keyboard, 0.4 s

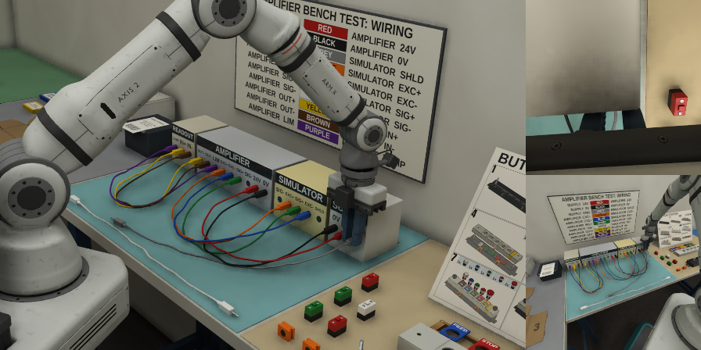R 200 642 1198, 0 100 0, 67 0 -75, 15. Base. Camera 700, 2 40 92, 100 -4 0

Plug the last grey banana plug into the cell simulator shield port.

> a1 r3 s1 z11
